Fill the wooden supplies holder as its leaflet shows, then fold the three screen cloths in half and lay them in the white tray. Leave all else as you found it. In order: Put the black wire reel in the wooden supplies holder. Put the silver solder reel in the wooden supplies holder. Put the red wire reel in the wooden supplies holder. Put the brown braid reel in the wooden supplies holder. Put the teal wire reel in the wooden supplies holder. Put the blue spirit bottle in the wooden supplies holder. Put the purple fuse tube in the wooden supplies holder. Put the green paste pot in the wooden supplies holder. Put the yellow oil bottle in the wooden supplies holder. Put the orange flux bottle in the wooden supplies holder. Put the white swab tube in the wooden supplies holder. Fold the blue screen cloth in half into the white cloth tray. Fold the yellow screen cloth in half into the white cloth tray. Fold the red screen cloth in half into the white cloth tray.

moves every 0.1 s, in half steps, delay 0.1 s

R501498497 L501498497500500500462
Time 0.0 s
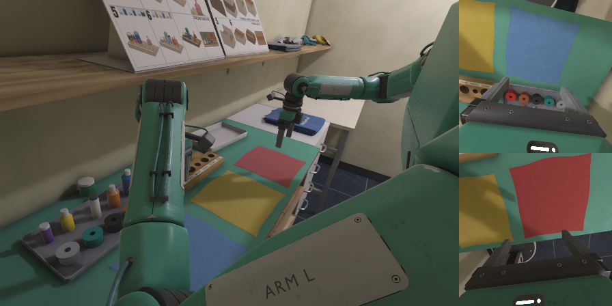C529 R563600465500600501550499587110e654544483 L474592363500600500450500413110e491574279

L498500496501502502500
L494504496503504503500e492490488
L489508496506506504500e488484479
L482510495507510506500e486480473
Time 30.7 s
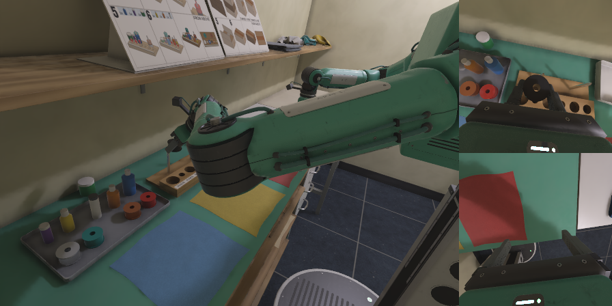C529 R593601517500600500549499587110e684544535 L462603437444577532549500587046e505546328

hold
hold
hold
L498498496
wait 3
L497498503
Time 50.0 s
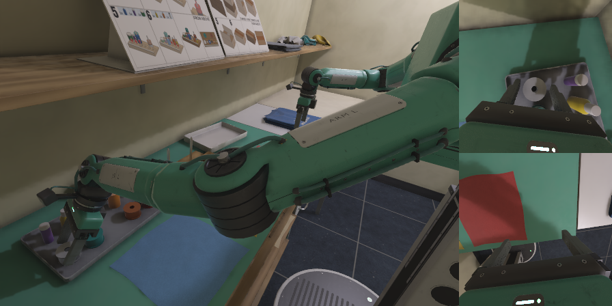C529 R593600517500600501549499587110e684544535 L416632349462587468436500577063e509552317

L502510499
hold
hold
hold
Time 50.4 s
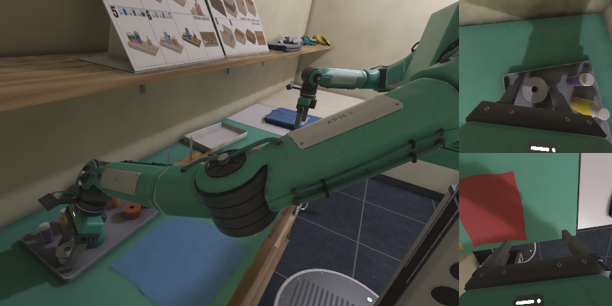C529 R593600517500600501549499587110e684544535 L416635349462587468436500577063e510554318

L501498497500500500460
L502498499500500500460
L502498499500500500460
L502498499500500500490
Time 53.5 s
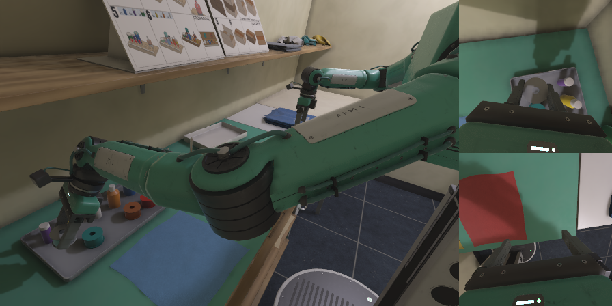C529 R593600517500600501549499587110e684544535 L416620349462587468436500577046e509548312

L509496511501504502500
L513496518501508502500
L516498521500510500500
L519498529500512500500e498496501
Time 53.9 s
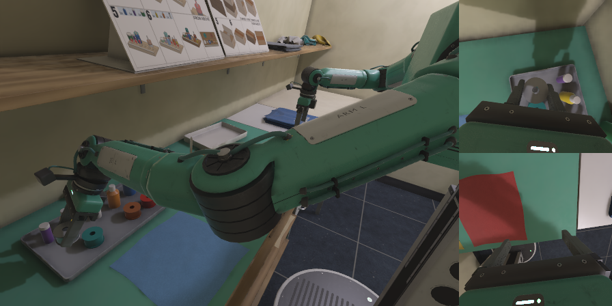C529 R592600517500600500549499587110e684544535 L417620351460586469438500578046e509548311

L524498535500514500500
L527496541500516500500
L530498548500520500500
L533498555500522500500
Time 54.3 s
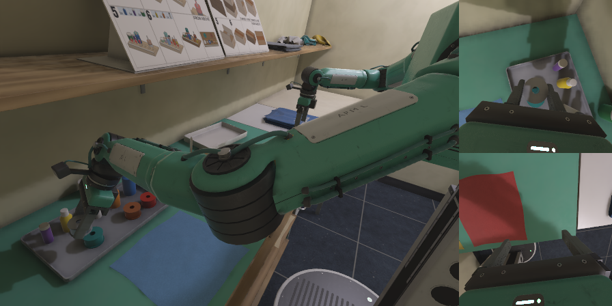C529 R593600517500600501549499587110e684544535 L421620358458586473446500584046e509548310

L538498560500524500500
L538498562500526500500
L538498562500526500500
L538498562502526499500
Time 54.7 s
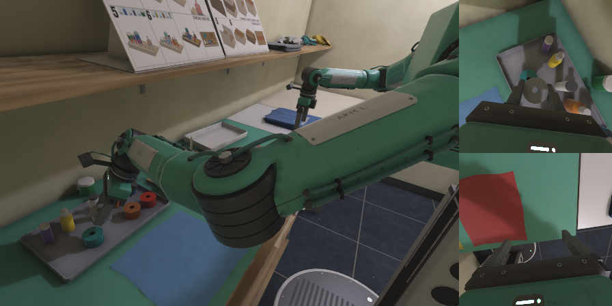C529 R593600517500600500549499587110e684544535 L429620370454586480461500592046e510549310

L538498562502524499500
L540498561500524500500
L541496563500526500500
L540496565500526500500
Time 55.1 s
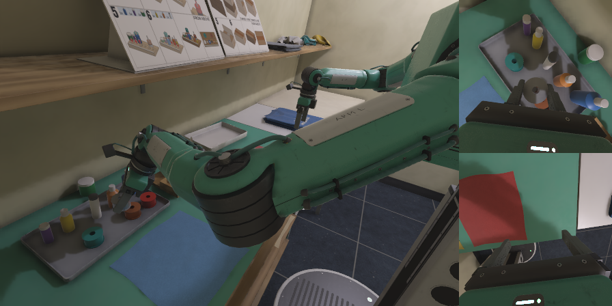C529 R593600517500600500549499587110e684544535 L435620381451586488476500597046e510550311

L539498564500526500500
L538498562500526500500
L540498561502524499500e495500522
L541496563502524499500
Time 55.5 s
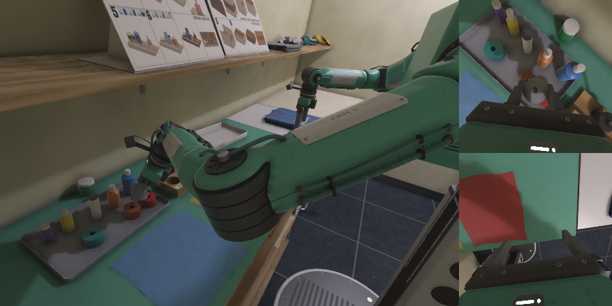C529 R593600517500600500549499587110e684544535 L444620395450586497495500600046e509551314

L538494562500522500500
L537492562500520500500
L537490564500518500500
L537490562500518500500
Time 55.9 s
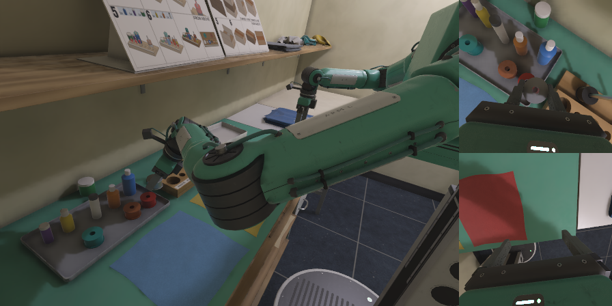C529 R593600517500600500549499587110e684544535 L453620410450587506513500599046e508551320

L537492562500516500500
L536490561501516502500
L537490562501518502500
L537490562502518499500
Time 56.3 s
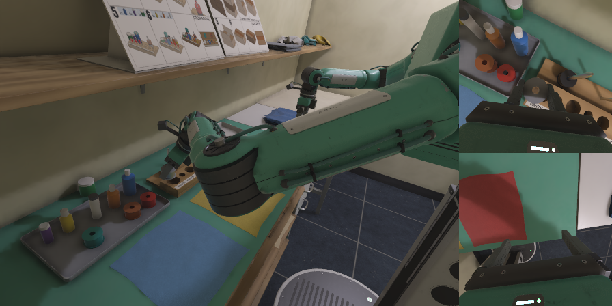C529 R593601517500600500549499587110e684544535 L460618423451586512525500597046e508553327

L537490562502516499500
L537490562500516500500
L537490562500516500500
L536490561500518500500
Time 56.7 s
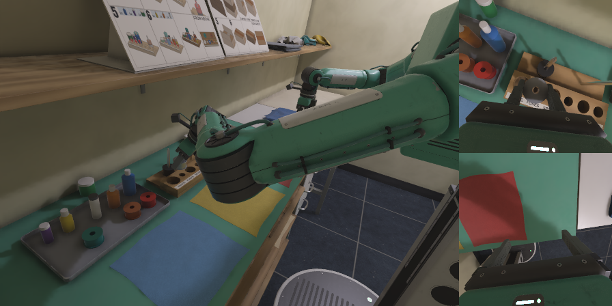C529 R593601517500600500549499587110e684544535 L468617436453586518536500593046e508553335

L536488561500516500500
L533482560500514500500
L530474557500510500500
L524466553500508500500
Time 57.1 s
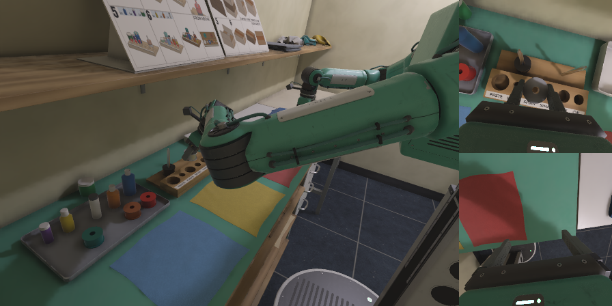C529 R593601517500600500549499587110e684544535 L475615449455586523547500588046e508553345

L518458551
L513454549
L509456549
L498466545
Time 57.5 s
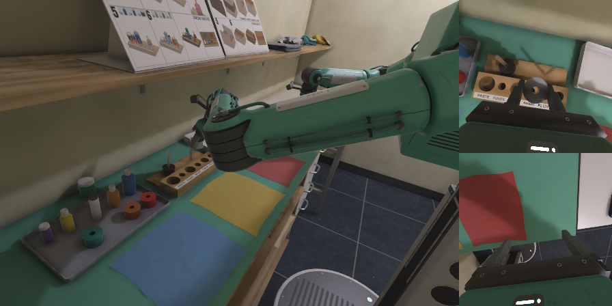C529 R593601517500600500549499587110e684544535 L479607460456587525550501587046e508550354

L485476540
L477490532
L473494527503500501500
L476496520
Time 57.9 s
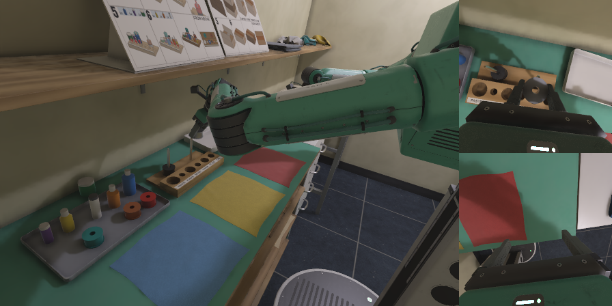C529 R593601517500600500549499587110e684544535 L476603469457587524550501587046e510548363

L478496514
L484498509
L489500505
L494498501
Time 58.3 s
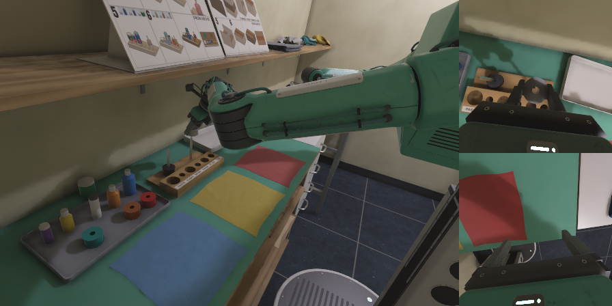C529 R593601517500600500549499587110e684544535 L472603474456586525550500587046e511547368

hold
hold
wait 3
L500498496
hold
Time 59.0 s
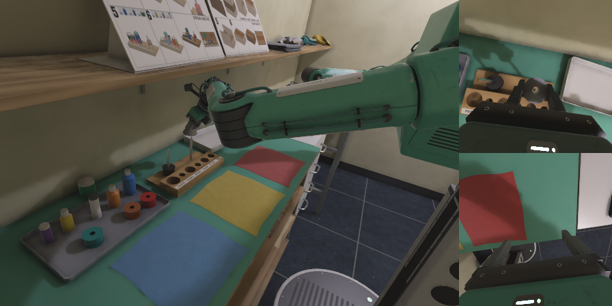C529 R593601517500600500549499587110e684544535 L471603474456586525550500587046e511547368

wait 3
L501498497
L501500497
L503502497
L503502497
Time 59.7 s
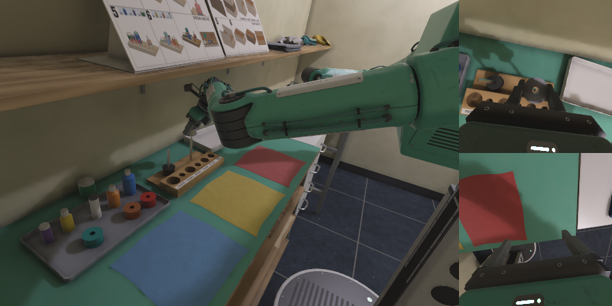C529 R593601517500600500549499587110e684544535 L471603474456586525550500587046e511547368

L501502497
L501504497
L501506497
L503508497
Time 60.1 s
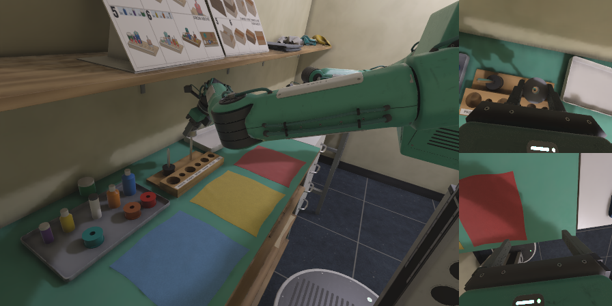C529 R593601517500600500549499587110e684544535 L471604474456586525550500587046e511547368

L501508497
L501508497
L501506497
L501508497
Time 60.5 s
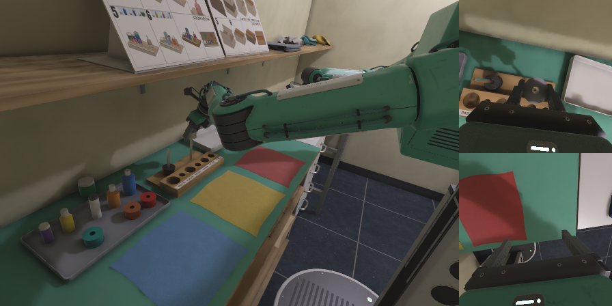C529 R593601517500600500549499587110e684544535 L471606474456586525550500587046e512548369

L501508497
L500508496
L500508496
L501508497
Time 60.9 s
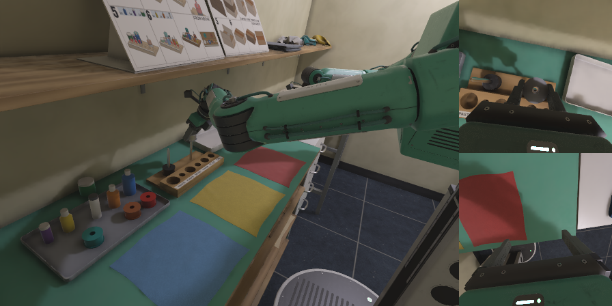C529 R593601517500600500549499587110e684544535 L471609474456586525550500587046e512549369

L501508497
L503510497
L502510495
L501510497
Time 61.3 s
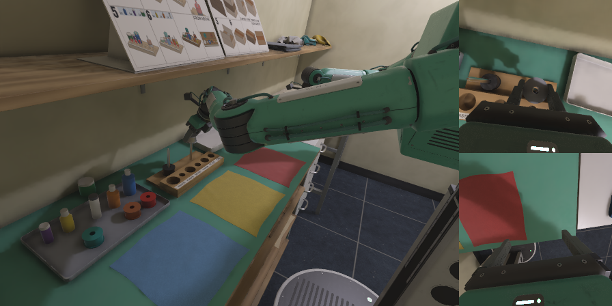C529 R593601517500600500549499587110e684544535 L471611474456586525550500587046e513550369

L501508497
L501508497
L501508497
L501508497
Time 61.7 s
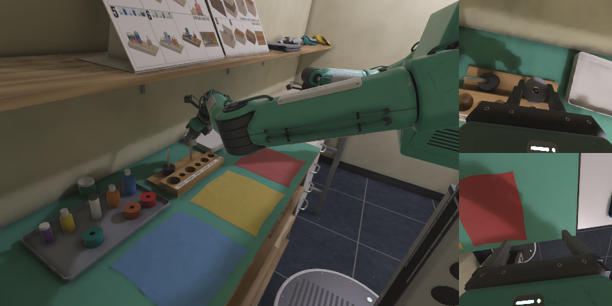C529 R593601517500600500549499587110e684544535 L471613474456586525550500587046e513551369

L503508497
L503508497
L501508497
L501508497
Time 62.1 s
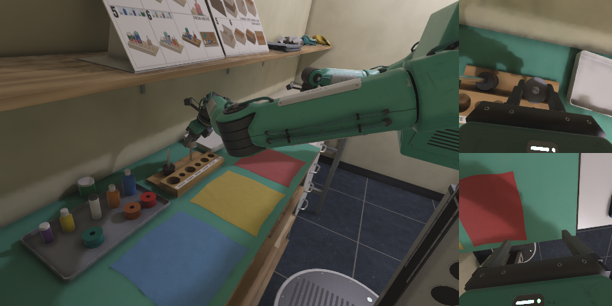C529 R593601517500600500549499587110e684544535 L471616474456586525550500587046e514552370

L501508497
L501508497
L501508497
L503510497
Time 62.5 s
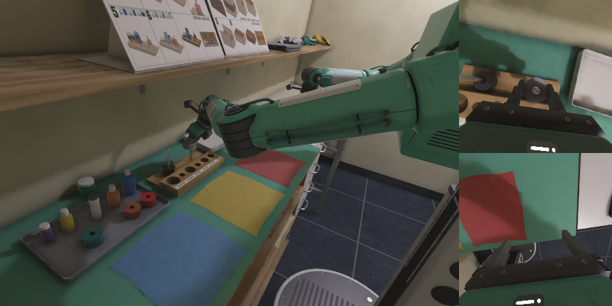C529 R593601517500600500549499587110e684544535 L471618474456586525550500587046e515553370

L503510497
L501508497
L501506497
L501508497
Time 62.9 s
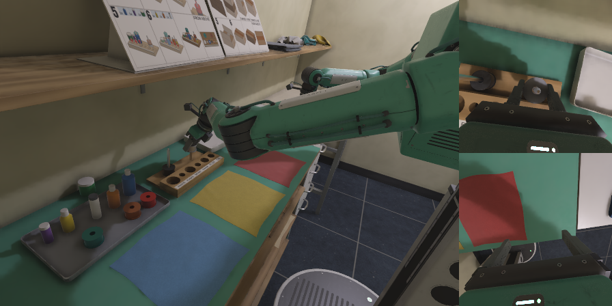C529 R593601517500600500549499587110e684544535 L471621474456586525550500587046e515554371

L501508497
L501508497
L501508497
L501508497
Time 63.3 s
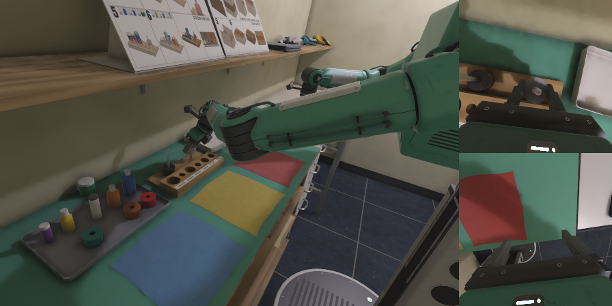C529 R593601517500600500549499587110e684544535 L471623474456586525550500587046e516555371

L500508496
L500508496
L503510497
L501510497
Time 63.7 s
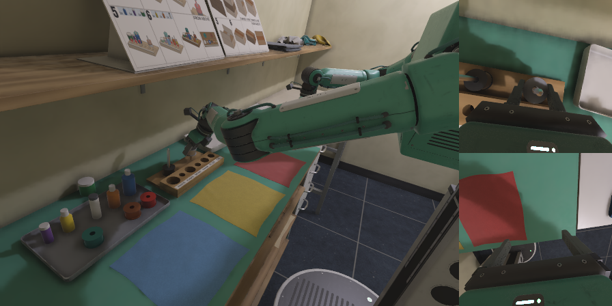C529 R593601517500600500549499587110e684544535 L471625474456586525550500587046e517556371

L501508497500500500500
L501506497
L503508497
L501508497
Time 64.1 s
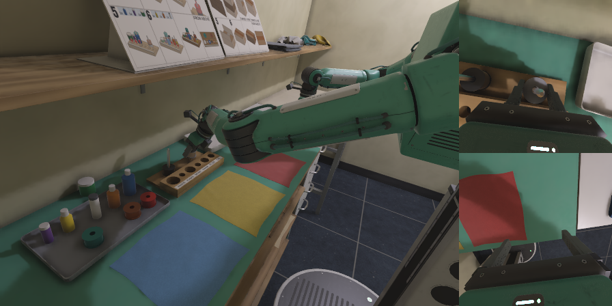C529 R593601517500600500549499587110e684544535 L471627474456586525550500587046e518557372

L501506497
L501506497
L501506497
L501504497
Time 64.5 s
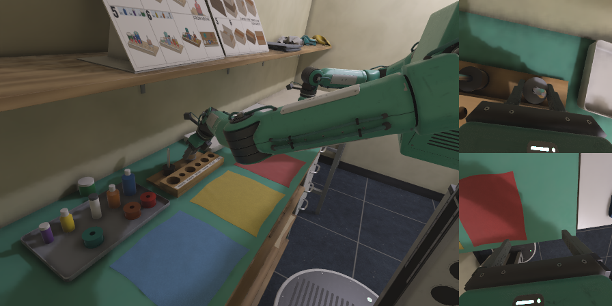C529 R593601517500600500549499587110e684544535 L471630474456586525550500587046e519558373

L501502497
hold
L501500497
hold
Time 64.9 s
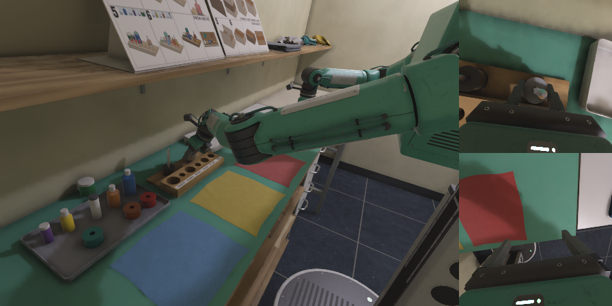C529 R593601517500600500549499587110e684544535 L471631474456586525550500587046e519558373

hold
hold
L501498497500500500517
hold
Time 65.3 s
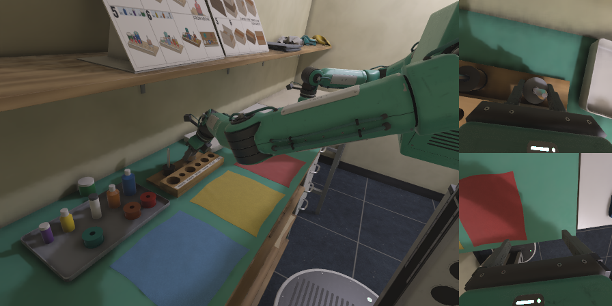C529 R593601517500600500549499587110e684544535 L471631474456586525550500587047e519559373

hold
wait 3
L506492495
L511484491
L515476489e488488488
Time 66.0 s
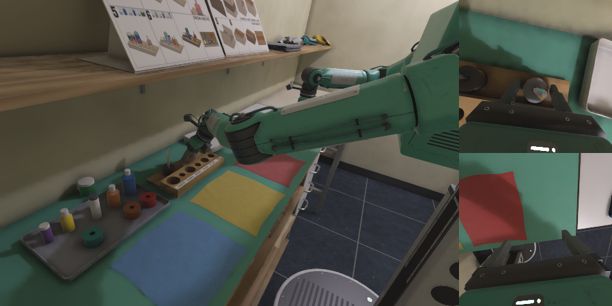C529 R593601517500600500549499587110e684544535 L471631474456586525550500587063e519558373

L518472487
L524464485
L529458481499500498500
L530452478499498498500
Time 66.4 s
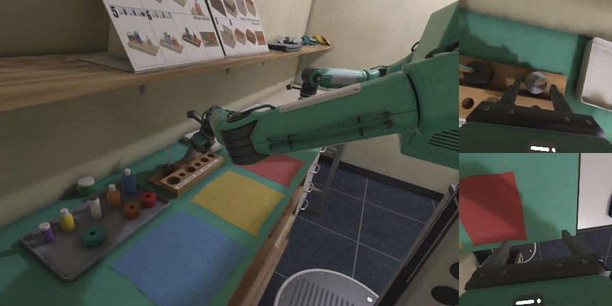C529 R593601517500600500549499587110e684544535 L475626471456586525550500587063e516556368

L527454468499496498500
L509466452500488500500
L491480436500478500500
L476492426500472500500
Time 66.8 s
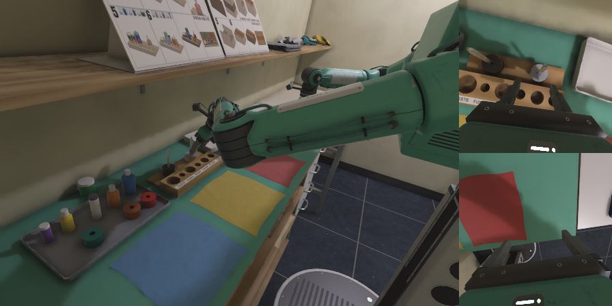C529 R593601517500600500549500587110e684544535 L479617465456587523546500589063e512554360

L466498419500468500500
L463502416500466500500
L463504416500466500500
L463504418500466500500
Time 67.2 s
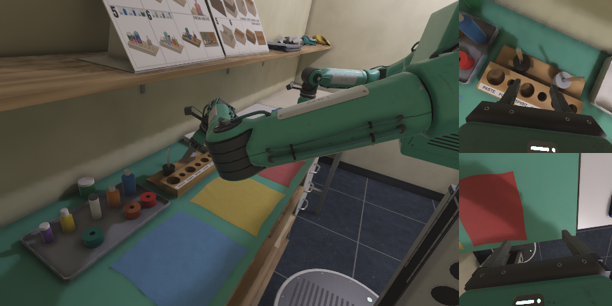C529 R593601517500600500549499587110e684544535 L473616449452587513526500597063e510555350

L463502416500466500500
L463502416500466500500
L464502415500468500500
L465502417498468501500
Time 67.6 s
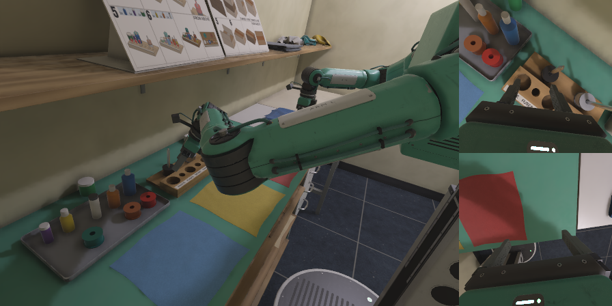C529 R593601517500600500549499587110e684544535 L465617432450587501501500600063e509556341

L465502417498466501500
L464504420500466500500
L466504423500466500500
L467504436500470500500
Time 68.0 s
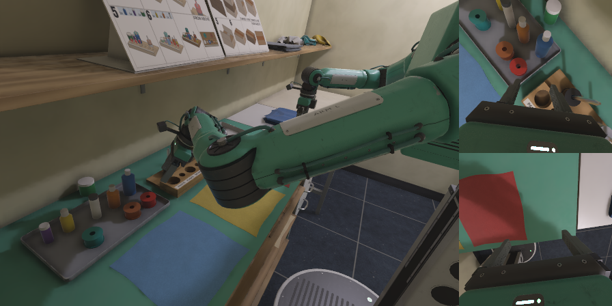C529 R593601517500600500549499587110e684544535 L457618416451587489478500598063e509556333

L472504451500474500500
L476506465500478500500
L479512472498482501500
L485516481500486500500
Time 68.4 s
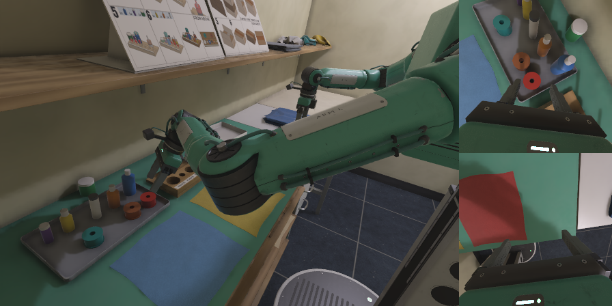C529 R593601517500600500549499587110e684544535 L451620405455587480459500591063e509556331

L489516485500492500500
L493516490500496500500
L496514495
L499508498
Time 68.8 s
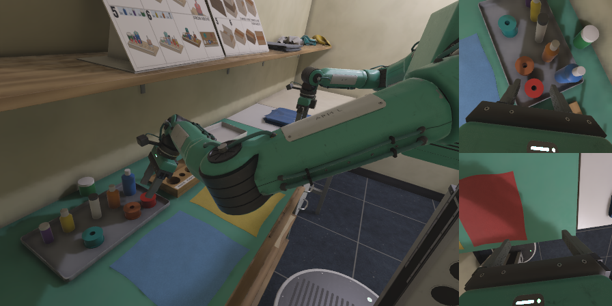C529 R593601517500600500549499587110e684544535 L448623402456587476453501588063e510557332

hold
hold
hold
L501504497
L501508497
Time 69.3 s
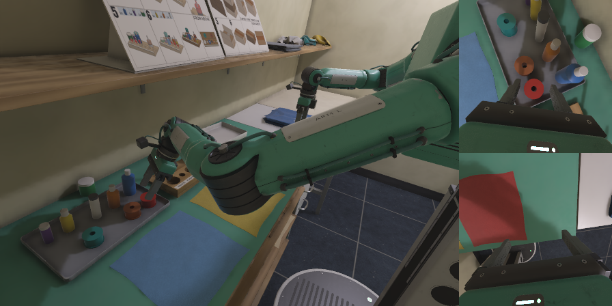C529 R593601517500600500549499587110e684544535 L447625402456587476453501588063e510557332

L501516497
L501518497
L502524499501500502500
L502524499
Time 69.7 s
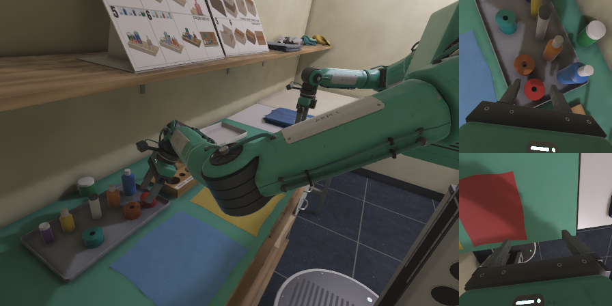C529 R593601517500600500549499587110e684544535 L447628402457587476453501588063e511559333

L502526499e501504513
L502522499
L502516499
L501510497
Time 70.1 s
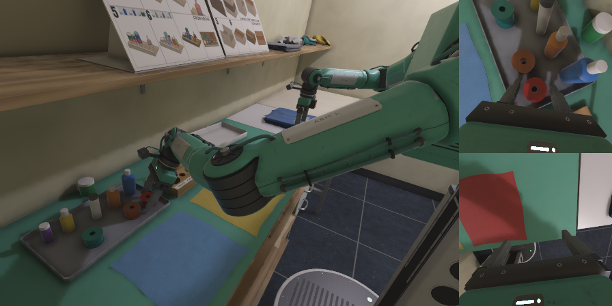C529 R593601517500600500549499587110e684544535 L447633402456586476453500588063e511560335

L501506497
hold
hold
hold
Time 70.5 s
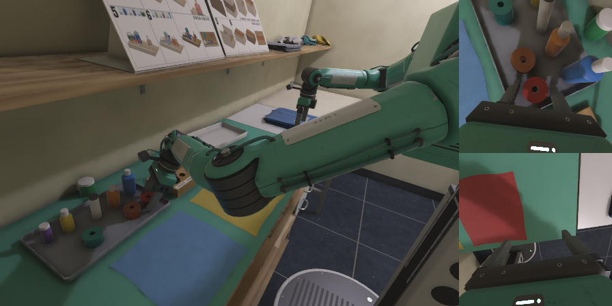C529 R593601517500600500549499587110e684544535 L447635402456587476453500588063e512561335

L501498497500500500460
L501498497500500500460
L501498497500500500460
hold
L502498499500500500460
L502498499500500500490
L502498499500500500490
